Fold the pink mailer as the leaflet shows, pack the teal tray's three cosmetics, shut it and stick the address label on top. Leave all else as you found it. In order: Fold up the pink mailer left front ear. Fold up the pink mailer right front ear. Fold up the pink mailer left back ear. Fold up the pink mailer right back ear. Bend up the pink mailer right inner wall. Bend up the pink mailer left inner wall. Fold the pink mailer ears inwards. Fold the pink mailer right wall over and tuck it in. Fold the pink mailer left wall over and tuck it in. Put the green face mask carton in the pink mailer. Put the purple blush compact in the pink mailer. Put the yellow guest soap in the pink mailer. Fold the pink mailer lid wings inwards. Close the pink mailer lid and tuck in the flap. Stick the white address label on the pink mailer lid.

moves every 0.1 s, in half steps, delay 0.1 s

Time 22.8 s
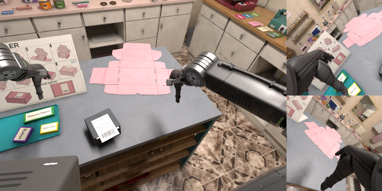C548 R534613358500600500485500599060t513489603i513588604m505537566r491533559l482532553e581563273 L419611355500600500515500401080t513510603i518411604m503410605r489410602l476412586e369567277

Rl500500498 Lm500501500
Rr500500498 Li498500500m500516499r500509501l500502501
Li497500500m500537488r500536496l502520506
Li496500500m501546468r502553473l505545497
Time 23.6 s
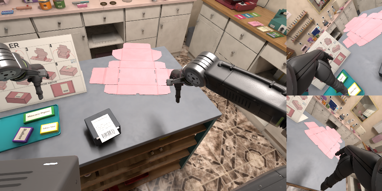C548 R534613358500600500485500599060t513489603i513588604m505536563r492534556l482532550e581563273 L419611355500600500515500401061t513511603i513411604m505463567r491466561l482468558e369567277

Lr500500496l501500496
R502500497 Lr500500498
R513502495502498501500 Lr500500498
R531506490503498502500e521518480 Ll500500499
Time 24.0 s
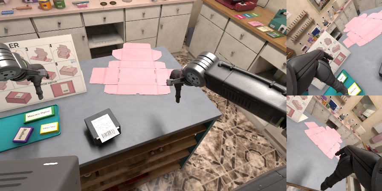C548 R535613358500600500485500599060t513489603i513588604m505536563r492534556l482532550e582564273 L419611355500600500515500401061t513511603i513411604m505464563r491467556l482467550e369567277

R551514482507494505500e534534465
R561524474507490507500e547552453
R563540468509482508500e555574448
R547554467511474512500e559596453
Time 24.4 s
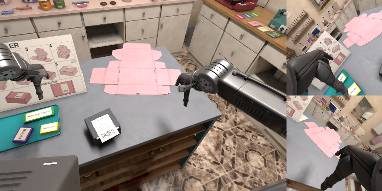C548 R543616356496600503482496598060t513489603i513588604m505536563r492534556l482532550e587568268 L419611355500600500515500401061t513511603i513411604m505464563r492467556l482467550e369567277

R520568470514464515500e558614465
R484576474516454516500e550624484 L498500499
R444578479519446515500e539628507
R410570482521440512500e527622528
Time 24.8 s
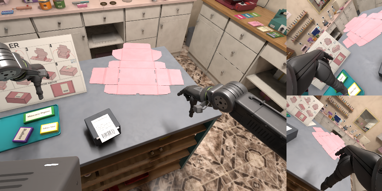C548 R546627351486599510463486592060t513489603i513588604m505536563r492534556l482532550e596585261 L419611355500600500515500401061t513511603i513411604m505464563r492467556l482467550e369567277

R388556483525438510500e515610545
R379540485526440508500e505592559
R385526484524446504500e495574560
R402516483520454502500e491552555
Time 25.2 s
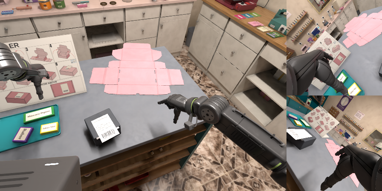C548 R528636349476596517436472572060t513489603i513588604m505536563r492534556l482532550e600604266 L419611355500600500515500401061t513511603i513411604m505464563r492467556l482467550e369567277

R430508485516466501500
R458504490
hold
hold
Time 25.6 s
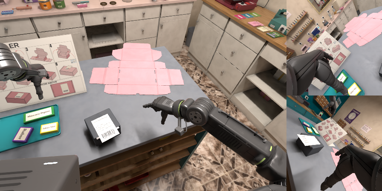C548 R517638348473594520425466556060t513489603i513588604m505536563r492534556l482532550e599610273 L419611355500600500515500401061t513511603i513411604m505464563r492467556l482467550e369567277

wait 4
R499496497
hold
hold
R498498496
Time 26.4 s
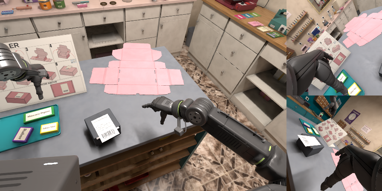C548 R517638348472594520424466556060t513489603i513588604m505536563r492534556l482532550e598611274 L419611355500600500515500401061t513511603i513411604m505464563r492467556l482467550e369567277

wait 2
R499498497
hold
B501496501
B502490502
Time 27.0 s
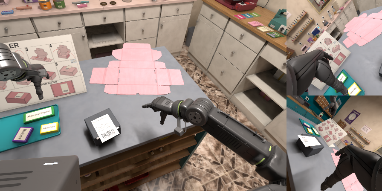C548 R517638347472594520424466556060t513489603i513588604m505536563r492534556l482532550e598611274 L419611355500600500515500401061t513511603i513411604m505464563r492467556l482467550e369567277

B504483504
B505476506
B506469507
B507463508
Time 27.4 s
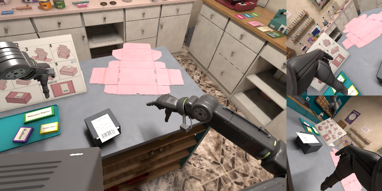C548 R523638351472594520424466555060t513489603i513588604m505536563r492534556l482532550e604611278 L425611358500600500516500401061t513511603i513411604m505464563r492467556l482467550e375567278

B509458510
B510453511
B511448512
B512444513
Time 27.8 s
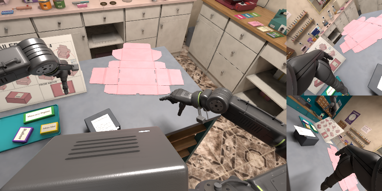C548 R537638359472594519422466552060t513489603i513588604m505536563r492534556l482532550e620611288 L439611363500600500519500402061t513511603i513411604m505464563r492467556l482467550e391567282

B513440514
B514437514
B514435515
B514434516
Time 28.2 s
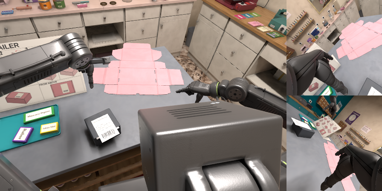C548 R557638372471594518420466549060t513489603i513588604m505536563r492534556l482532550e642611303 L459611371500600500523500403061t513511603i513411604m505464563r492467556l482467550e414567288

B514434516
B515434515
B515434515
B514435515
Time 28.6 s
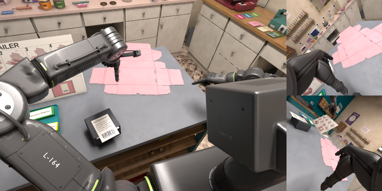C548 R578638386470594516418466545060t513489603i513588604m505536563r492534556l482532550e666611322 L480611381500600500528500404061t513511603i513411604m505464563r492467556l482467550e438567296

B513437515
B513440514
B512444513
B511448512
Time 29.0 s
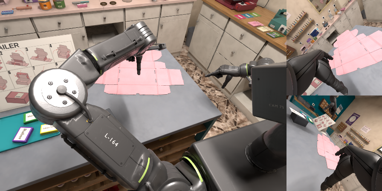C548 R597638401469594515416466542060t513489603i513588604m505536563r492534556l482532550e688611340 L500611391500600500532500405061t513511603i513411604m505464563r492467556l482467550e462567304

B510453511
B509458510
B508464508
B506470507
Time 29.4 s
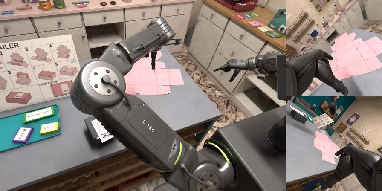C548 R610638412469594514414466539060t513489603i513588604m505536563r492534556l482532550e704611355 L513611399500600500535500406061t513511603i513411604m505464563r492467556l482467550e479567311

B505476506
B504482504
B502489502
hold
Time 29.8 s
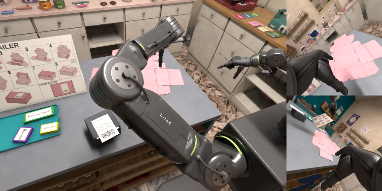C548 R617638417468594513414466537060t513489603i513588604m505536563r492534556l482532550e712611363 L520611403500600500537500407061t513511603i513411604m505464563r492467556l482467550e488567315

hold
hold
hold
hold
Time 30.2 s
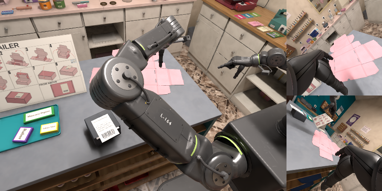C548 R617637417469594513414466537060t513489603i513588604m505536563r492534556l482532550e713611364 L520611403500600500537500407061t513511603i513411604m505464563r492467556l482467550e489567315

hold
hold
hold
R463508525502508501500 L464522509509504501500
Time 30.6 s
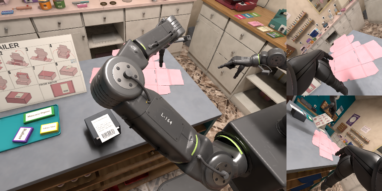C548 R617638417468594513414466537060t513489603i513588604m505536563r492534556l482532550e713611364 L520611403500600500537500407061t513511603i513411604m505464563r492467556l482467550e489567316

R430520556502514501500 L432544521515508503500
R401528580503520502500 L404564533521510505500
R388530588503524502500 L395572536521512505500
R385530588503524502500 L393572535523512506500e460562480
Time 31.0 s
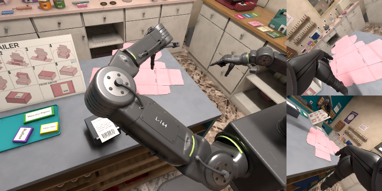C548 R607641427469594516417465543060t513489603i513588604m505536563r492534556l482532550e706620374 L510618407498600507533507406061t513511603i513411604m505464563r492467556l482467550e485572314

R386528587505524503500 L394570534524512507500e465560481
R386528587505524503500 L394570534525512505500e469560486
R386530587505524503500 L393570535525512505500e470570491
R385532588505526503500 L393572535525512505500e472578495
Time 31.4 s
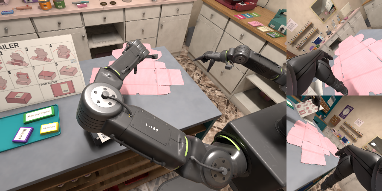C548 R588646442470593521424463553060t513489603i513588604m505536563r492534556l482532550e688632388 L493630414497598520526520405061t513511603i513411604m505464563r492467556l482467550e479582311

R385532588505526503500 L392572537525510505500e479572502
R386532587505524503500 L390572536524510507500
R388532588505524503500 L393570535524510507500
R392530586505524503500 L397568533524512507500
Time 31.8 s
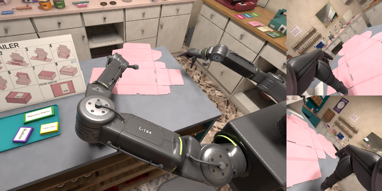C548 R570651457471592526432462562060t513489603i513588604m505536563r492533556l482532550e666638397 L475642421496594533519533407061t513511603i513411604m505464563r492467556l482467550e475593311

R394530583505522503500 L401566534524512507500e502564533
R400528577503522502500 L405560536524510507500e502596536
R406526573503520502500 L407556536524508507500
R419522561504518501500 L417550528521506505500
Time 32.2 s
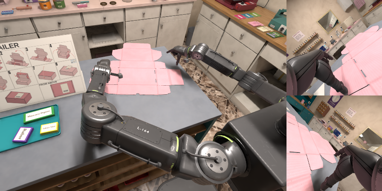C548 R553656471473592530440460570060t513489603i513588604m505536563r492533556l482532550e643639400 L459652428496590544511544411061t513511603i513411604m505464563r492467556l482467550e475603315

R447514538 L443538512
hold
hold
R503498499502502501500
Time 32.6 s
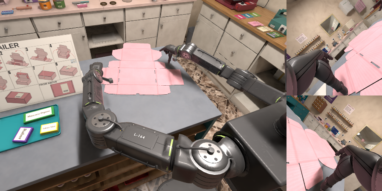C548 R544659478475591533445459573060t513489603i513588604m505536563r492533556l482532550e627635399 L450658431496586550508550414061t513511603i513411604m505464563r492467556l482467550e476620318

hold
hold
hold
hold
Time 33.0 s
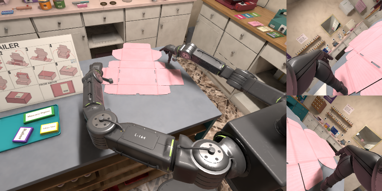C548 R544659478475591533445459573060t513489603i513588604m505536563r492533556l482532550e626635399 L450658430495586551508551414061t513511603i513411604m505464563r492467556l482467550e476621318

hold
R507498497 L507492497
R507498497
L507494497
hold
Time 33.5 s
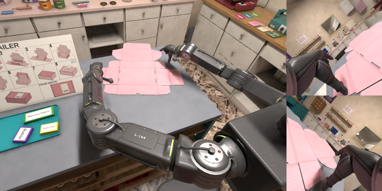C548 R544659478475591533445459573060t513489603i513588604m505536563r492533556l482532550e626635399 L450658430495586551508551414061t513511603i513411604m505464563r492467556l482467550e476620318

hold
hold
R502518497 L503516495
R503536495 L503534495
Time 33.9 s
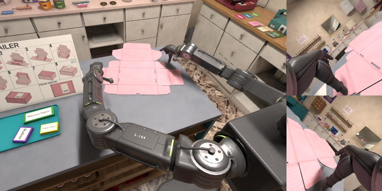C548 R544659478475591533445459573060t513489603i513588604m505536563r492533556l482532550e626635399 L450658430495586551508551414061t513511603i513411604m505464563r492467556l482467550e476620318

R502544494 L503542495
R503540495 L502538497
R503534495 L502532497
R504526498 L504526498
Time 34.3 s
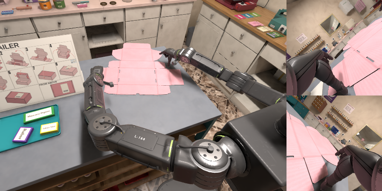C548 R544665477475591533445459573060t513489603i513588604m505536563r492533556l482532550e626638398 L450664430495586551508551414061t513511603i513411604m505464563r492467556l482467550e477624318

R502518497 L504518498
L504508498
hold
hold
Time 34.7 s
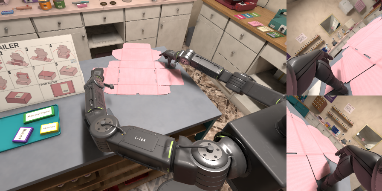C548 R544667477475591533445459573059t512491604i513588604m505536563r492533556l482532550e625639397 L450667430495586551508551414059t512509604i513411604m505464563r492467556l482467550e478627319

hold
R499504497 L505502503
R497502493500500500500t501498499 L510500507502502501500t501502499
R498502489t502498499 L521500505500504500500
R505504486498498499500t503497499e510502502 L531502497497506501500
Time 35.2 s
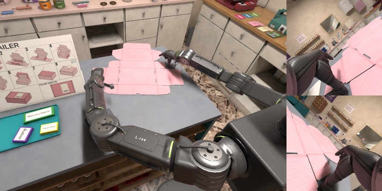C548 R544668477476591533445459573059t511491603i513588604m505536563r492533556l482532550e625639397 L450667430495586550508551414061t512511603i513411604m505464563r492467556l482467550e478627319

R517504485498500499500t504497500e524504504 L542502488493506500500
R527504485497500498500 L546502479490508500500
R536504486497502498500t503496499 L554502472488508499500t504502500
R544504486495502497500 L561504464487510498500e485452480
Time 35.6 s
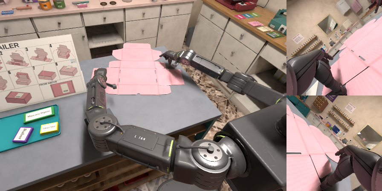C548 R545668475476592532444461573058t513491604i513588604m505536563r492533556l482532550e628640398 L456667429497588547505548412059t510510603i513411604m505464563r492467556l482467550e476623318

R550504484495502497500t501496498 L574504456482514497500t505502500
R557504481495502497500t500496498 L584506449478516500500
R566504478493502495500 L597508441476518500500t505500500
R572504477493502495500t502497499 L606510435473520501500
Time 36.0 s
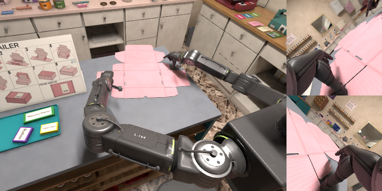C548 R552668472479593529444464575060t514489603i513588604m505536563r492533556l482532550e636642398 L466668423500592540499540408062t512512603i513411604m505464563r492467556l482467550e474614314

R579504474492504494500 L618510428470524501500t504498500
R581504471492504494500 L626510424469526503500t505498500e496462481
R582504469492504494500 L632510421471530504500e497472483
R582504469492504494500t503500500 L633510420472532505500t503498501e497488486
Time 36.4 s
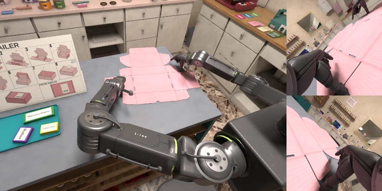C548 R564669468482595526445468577062t514487602i513588604m505536563r492533556l482532550e648644398 L484670411503597525487525404062t514512602i513411604m505464563r492467556l482467550e473606309

R579506470491504496500 L629506422481532504500t501497501e495502479
R574510471491504496500 L624502423489532502500e494506477
R568510472493502495500t502500499 L616500427496532499500t502496501e494506477
R563510473493502495500 L608498431498530499500t503496501e497504486
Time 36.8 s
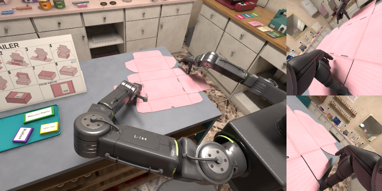C548 R577670464485596522446473580061t515489603i513588604m505536563r492533556l482532550e660644396 L504671398503599512470513406062t514512602i513411604m505464563r492467556l482467550e472605305

R555506477495502497500t501500499 L595500439498528499500t500496501e496504488
R546502479495502497500t501500500 L582498448500524500500t502496501e499502497
R540500481495502497500t498500500 L570500456501520498500t499496501
R535500485t499500500 L559500461501518498500t502497500
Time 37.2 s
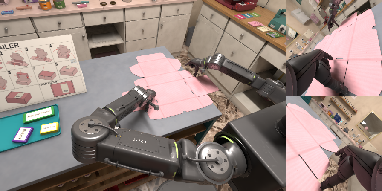C548 R587671459488597519446477581060t515489602i513588604m505536563r492533556l482532550e670644393 L522671387505599511454512412060t515510603i513411604m505464563r492467556l482467550e471605303

R529500486497502498500 L550500466499516497500t499497500
R522500489 L540500474500512500500t502498500
R515500493t501500501 L527500482500508500500t501499500
R508500496t500500501 Lt499499500
